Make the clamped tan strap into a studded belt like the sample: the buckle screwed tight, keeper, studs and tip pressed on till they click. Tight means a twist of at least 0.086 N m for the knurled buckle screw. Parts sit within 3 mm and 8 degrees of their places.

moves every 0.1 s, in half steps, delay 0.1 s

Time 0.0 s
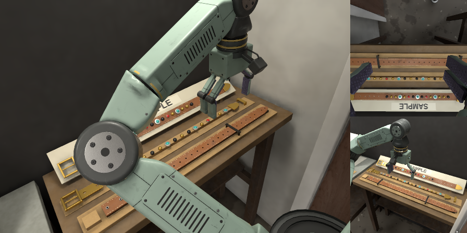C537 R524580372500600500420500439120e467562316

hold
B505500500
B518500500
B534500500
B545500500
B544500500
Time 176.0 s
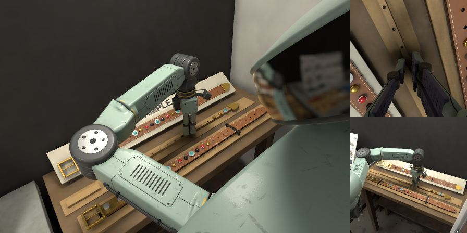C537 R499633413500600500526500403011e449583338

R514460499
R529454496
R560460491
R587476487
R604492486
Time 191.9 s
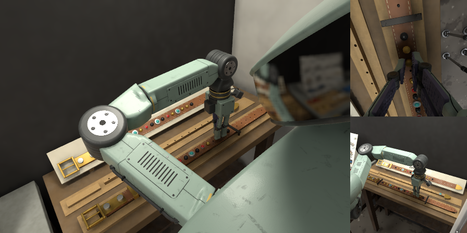C537 R524629401500600500546500411011e455575343

R500510500
R500510500
R500510500
hold
R500502500
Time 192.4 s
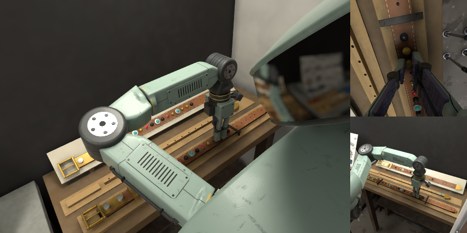C537 R524631401500600500546500411011e454575343

R500498500
R500496500
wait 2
R500498500500500500514
R500498500500500500508
R500500500
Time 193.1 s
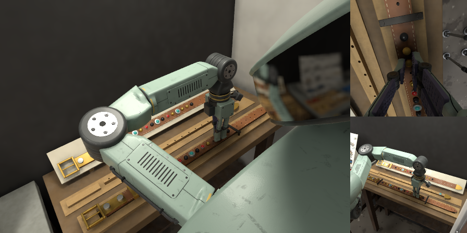C537 R524631401500600500546500411013e455575343

hold
hold
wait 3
R500490500
R500478503500500500512
R504470514500498500500
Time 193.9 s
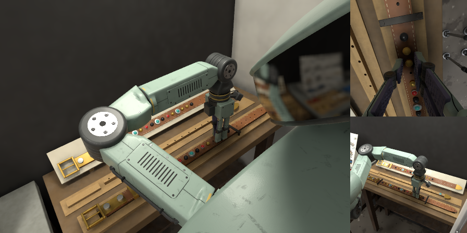C537 R524630401500600500546500411019e455575343

R511470530500496500500
R519476555500494500500
R525486579500492500500
R529494593502490501500
R532498598502490501500
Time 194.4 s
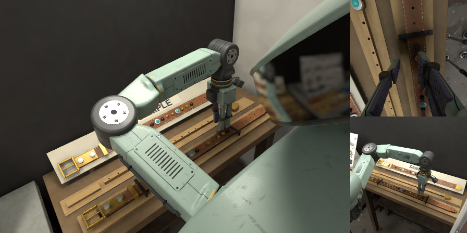C537 R527624412500600499549499413031e461572351

R532502598502490501500
R531504594503490500500
R527512586503490500500
R523518572503490500500
R516524550503492500500
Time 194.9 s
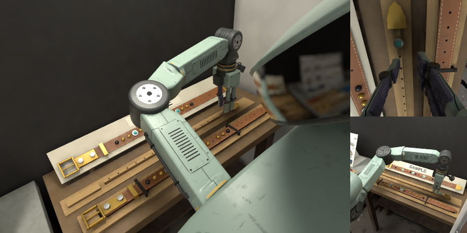C537 R535624436500600499557499418031e478574367

R506522524
R502514507502498501500
hold
hold
hold
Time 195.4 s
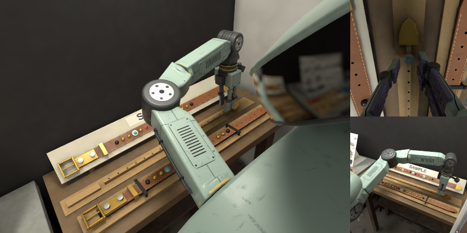C537 R537628443500600500560500420031e483577371

R500510500
R500522500
R500526500
R500522500
R500514500
